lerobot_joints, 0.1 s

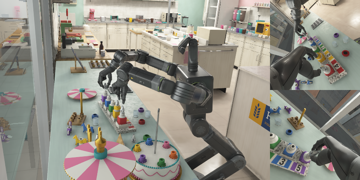R joints 112 30 -89 88 77 -73 47, 595 -83 147, 0 1 -100, 97 24 0, 13, tips 15 32 124, 24 61 125, 6 61 125, -10 43 56, -22 42 51. L joints 130 53 -109 88 135 -73 -46, 492 225 179, 0 1 -100, -22 98 1, 43, tips 15 -18 124, 24 -77 126, 6 -76 125, -10 -40 66, -21 -39 59. Torso joints 217. Base. Camera 548 1541 724, -9 -93 -35, -100 8 5
{"right_j1.pos": 112.2, "right_j2.pos": 30.4, "right_j3.pos": -89.1, "right_j4.pos": 88.3, "right_j5.pos": 77.0, "right_j6.pos": -72.6, "right_j7.pos": 47.3, "right_grip.pos": 14, "right_thumb_x.pos": 15.3, "right_thumb_y.pos": 32.4, "right_thumb_z.pos": 124.5, "right_index_x.pos": 23.6, "right_index_y.pos": 60.8, "right_index_z.pos": 124.8, "right_middle_x.pos": 5.9, "right_middle_y.pos": 61.0, "right_middle_z.pos": 125.0, "right_ring_x.pos": -9.9, "right_ring_y.pos": 43.4, "right_ring_z.pos": 55.6, "right_little_x.pos": -21.8, "right_little_y.pos": 41.8, "right_little_z.pos": 51.0, "left_j1.pos": 130.4, "left_j2.pos": 53.2, "left_j3.pos": -109.2, "left_j4.pos": 88.4, "left_j5.pos": 134.7, "left_j6.pos": -72.7, "left_j7.pos": -46.0, "left_grip.pos": 45, "left_thumb_x.pos": 15.1, "left_thumb_y.pos": -18.1, "left_thumb_z.pos": 124.2, "left_index_x.pos": 23.9, "left_index_y.pos": -76.5, "left_index_z.pos": 125.6, "left_middle_x.pos": 6.1, "left_middle_y.pos": -76.3, "left_middle_z.pos": 125.1, "left_ring_x.pos": -10.2, "left_ring_y.pos": -39.9, "left_ring_z.pos": 66.0, "left_little_x.pos": -21.1, "left_little_y.pos": -38.6, "left_little_z.pos": 59.5, "t1.pos": 216.7, "forward.pos": 0.0, "left.pos": 0.0, "turn_left.pos": 0.0}

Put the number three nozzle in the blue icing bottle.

{"right_j1.pos": 112.2, "right_j2.pos": 30.3, "right_j3.pos": -89.1, "right_j4.pos": 88.2, "right_j5.pos": 77.0, "right_j6.pos": -72.6, "right_j7.pos": 47.3, "right_grip.pos": 0, "right_thumb_x.pos": 16.3, "right_thumb_y.pos": 45.3, "right_thumb_z.pos": 120.5, "right_index_x.pos": 22.2, "right_index_y.pos": 53.5, "right_index_z.pos": 122.2, "right_middle_x.pos": 5.7, "right_middle_y.pos": 55.4, "right_middle_z.pos": 122.9, "right_ring_x.pos": -10.1, "right_ring_y.pos": 43.0, "right_ring_z.pos": 55.7, "right_little_x.pos": -21.4, "right_little_y.pos": 41.7, "right_little_z.pos": 51.3, "left_j1.pos": 142.3, "left_j2.pos": 61.1, "left_j3.pos": -119.2, "left_j4.pos": 102.0, "left_j5.pos": 120.5, "left_j6.pos": -61.4, "left_j7.pos": -13.7, "left_grip.pos": 38, "left_thumb_x.pos": 15.1, "left_thumb_y.pos": -20.1, "left_thumb_z.pos": 124.3, "left_index_x.pos": 23.9, "left_index_y.pos": -73.6, "left_index_z.pos": 125.6, "left_middle_x.pos": 6.1, "left_middle_y.pos": -73.3, "left_middle_z.pos": 125.1, "left_ring_x.pos": -10.2, "left_ring_y.pos": -40.9, "left_ring_z.pos": 65.9, "left_little_x.pos": -21.1, "left_little_y.pos": -39.6, "left_little_z.pos": 59.5, "t1.pos": 216.6, "forward.pos": 0.0, "left.pos": 0.0, "turn_left.pos": 0.0}
